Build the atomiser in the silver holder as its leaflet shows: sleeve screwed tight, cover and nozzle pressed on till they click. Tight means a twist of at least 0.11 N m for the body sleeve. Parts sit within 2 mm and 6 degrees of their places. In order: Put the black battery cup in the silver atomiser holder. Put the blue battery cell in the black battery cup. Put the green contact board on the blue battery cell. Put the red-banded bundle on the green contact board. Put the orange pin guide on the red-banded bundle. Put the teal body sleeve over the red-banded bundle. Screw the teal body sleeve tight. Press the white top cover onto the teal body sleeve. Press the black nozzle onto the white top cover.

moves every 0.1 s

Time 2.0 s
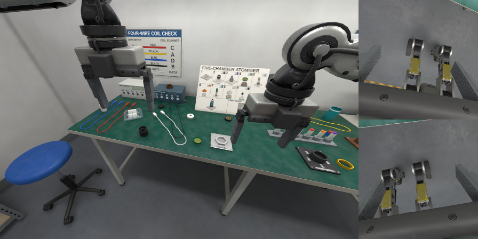C537 R549560304500600500599500488110e611517268 L466539313500600500599500488110e401495284 E507537

L500500500500500500460
R506501498 L495503501501499500460
R515502495 L488509503502496500470
R526503491 L479516506503493501500
R537504487 L470523508505491501500
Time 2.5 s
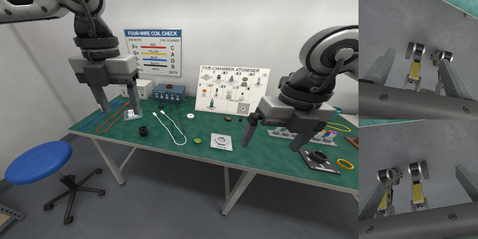C537 R556561301500600500599500488110e615519263 L461543315499600503600501494069e397498283 E507537

R545505484 L464527509506489501500
R547505483 L462528510507488502500
R547506483 L461529511507488502500e476521481
R545505484 L460529511506488502500e477520479
R537504487 L460529510507488501500
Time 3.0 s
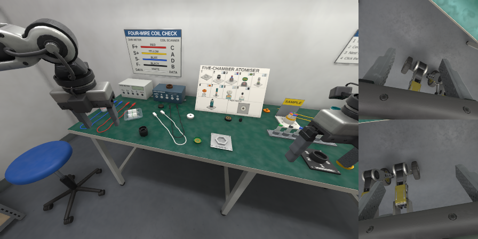C537 R583564292499600500599501488110e626527239 L438560321494599516598503519069e383510273 E507537

R527503491 L461529510507488501500
R515502495 L460529510507488502500
R506501498 L460529511507488502500
L462529510506488502500
L463527509506488502500
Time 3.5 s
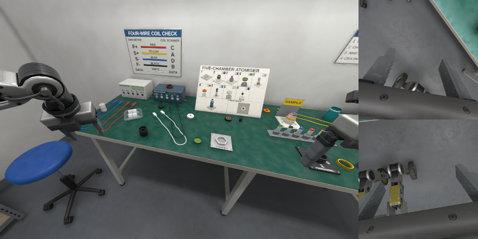C537 R589565290500600500599500488110e628529232 L418574326488596525592502539069e374524261 E507537

L470522508505491501500
L478515506504494501500
L487508503503496501500
L496503501
L500501500
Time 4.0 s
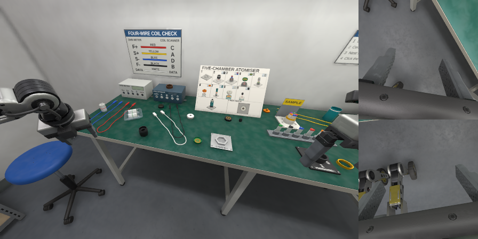C537 R589565290500600500599500488110e628529232 L407582329483594530587500549069e372529256 E507537

hold
hold
B500500498
B500500491
B500500482
B500500472
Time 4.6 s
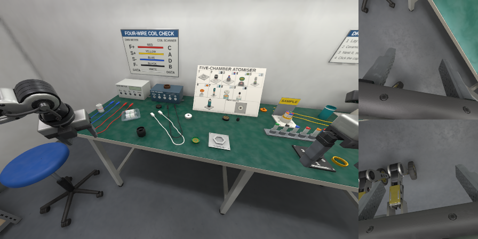C537 R589565290500600500599500488110e628529232 L408582329483594530587500549069e372529256 E507537

B500500464
R501500499 L501499501 B500500456
B500500448
B500500442
B500500436
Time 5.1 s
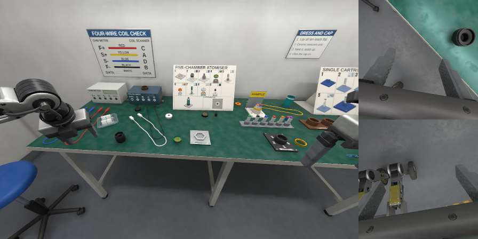C537 R589565290500600500599500488110e628529232 L408582329483594530587500549069e372529257 E507537

B500500431
L501500500 B500500426
B500500423
B500500421
B500500420
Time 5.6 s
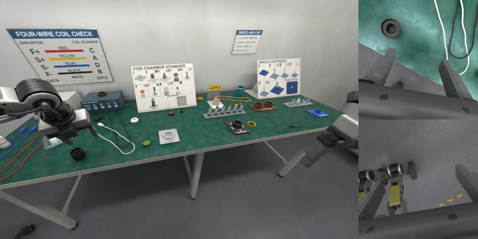C537 R589565290500600500599500488110e628529231 L408582329483594530587500549069e372529257 E507537

B500500420
B500500421
B500500423
B500500426
B500500430
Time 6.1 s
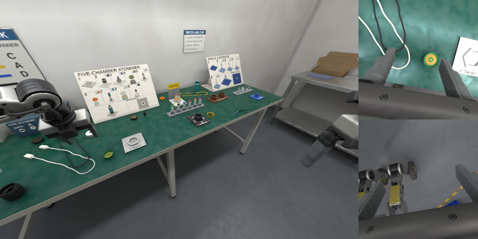C537 R589565290500600500599500488110e628529231 L408582329483594530587500549069e372529257 E507537

B500500435
B500500441
B500500448
L499500500 B500500455
B500500463
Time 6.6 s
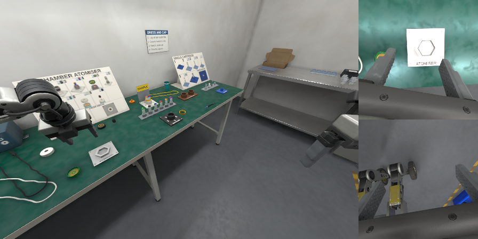C537 R589565290500600500599500488110e628529232 L408582329483594530587500549069e372529257 E507537

B500500471
B500500480
R499500501 L499500499 B500500489
B502500497
B510500500
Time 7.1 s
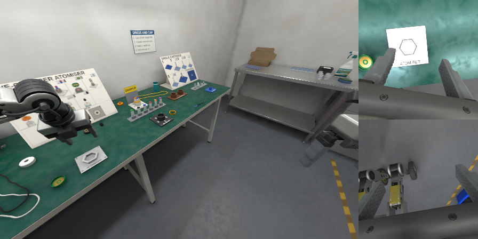C537 R589565290500600500599500488110e628529232 L407582329483594530587500549069e372529256 E507537

B521500500
B533500500
B543500500
B552500500
B558500500
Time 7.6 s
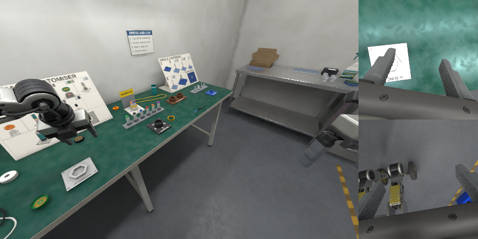C537 R589565290500600500599500488110e628529232 L408582329483594530587500549069e372529256 E507537

B562500500
B564500500
B564500500
B562500500
B557500500
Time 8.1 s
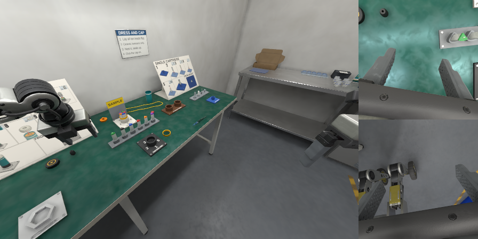C537 R589565290500600500599500488110e628529232 L408582329483594530587500549069e372529256 E507537

B550500500
B542500500
B532500500
B521500500
B509500500
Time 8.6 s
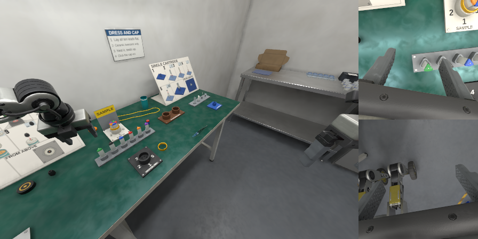C537 R589565290500600500599500488110e628529232 L407582329483594530587500549069e372529256 E507537

B501500503
B499500511
B500500520
L499501500 B500500529
B500500537
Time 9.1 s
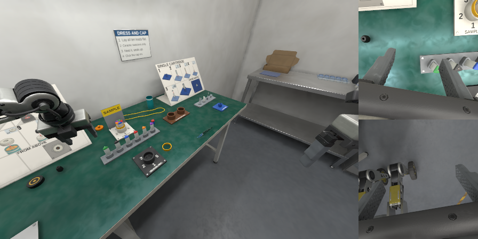C537 R589565290500600500599500488110e628529232 L407582329483594530587500549069e372529256 E507537

R499499500 B501500545
R499500501 B501500552
B500500558
R500500500 L499500499 B500500564
B500500570
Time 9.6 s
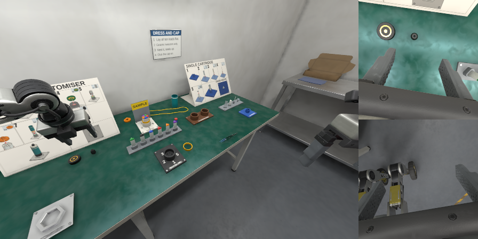C537 R589565290500600500599500488110e627529236 L407582329483594530587500549069e371530252 E507537

B500500574
B500500576
B500500578
B500500580
B500500581
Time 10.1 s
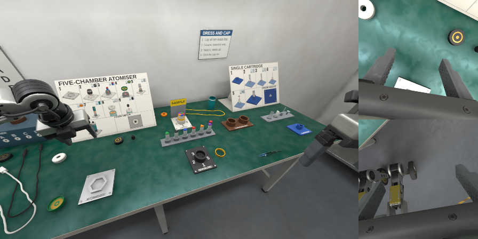C537 R589565290500600500599500488110e628529232 L407582328483594530587500549069e371530256 E507537

B500500579
B500500577
B500500574
B500500571
B500500566
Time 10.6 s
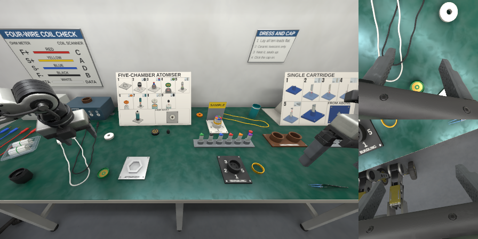C537 R589565290500600500599500488110e628529232 L407582328483594530587500549069e371530256 E507537

B500500560
B500500554
B500500547
B500500539
L501500500 B500500530
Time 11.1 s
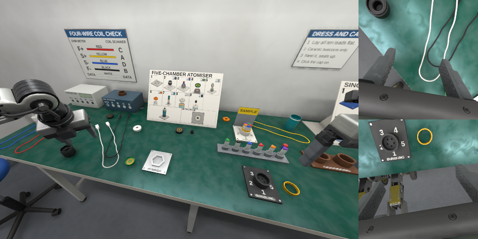C537 R589565290500600500599500488110e628529232 L407582328483594530587500549069e372530256 E507537

L501500501 B500500522
R501500499 B500500514
L501500501
hold
hold
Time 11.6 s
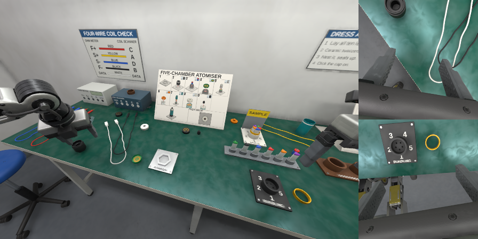C537 R589565290500600500599500488110e628529232 L408582329483594530587500549069e372529256 E507537

hold
L499501500
L493503502
L485506503
L476511505
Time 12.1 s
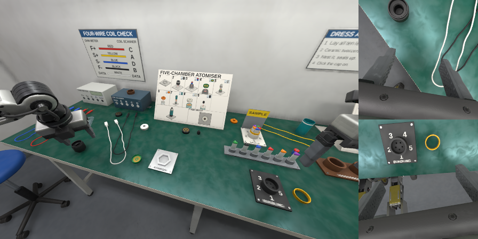C537 R589565290500600500599500488110e628529232 L403584330483594530587500549069e371530255 E507537

L469515508
L466516509
L468515507
L480515504
L492514502
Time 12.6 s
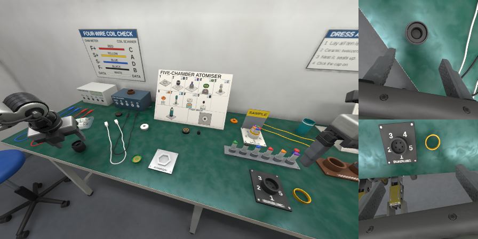C537 R589565290500600500599500488110e628529232 L389593333483594530587500549069e370534251 E507537

L498508501
hold
hold
L499501502497500498500
L496502505494500497500
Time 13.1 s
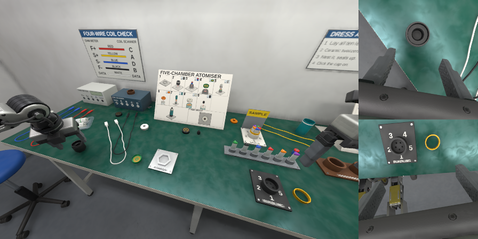C537 R589565290500600500599500488110e628529232 L388594334485595527587500549069e370533252 E507537

L493504509491500495500
L491504511488500493500
L490504512487500492500
L491504511487500493500
L493506509490500495500
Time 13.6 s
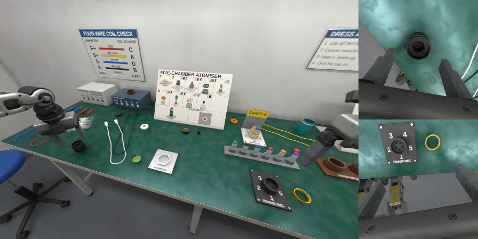C537 R589565290500600500599500488110e628529232 L383597340497600505587500549069e375528265 E507537

L495510506493500496500
L497515503
L499519501
L500519500
L500516500
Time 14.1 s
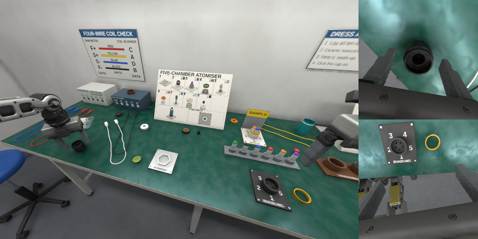C537 R589565290500600500599500488110e628529232 L382606341500600500587500549069e378529272 E507537

L500510500
hold
hold
L500499500500500500467
hold
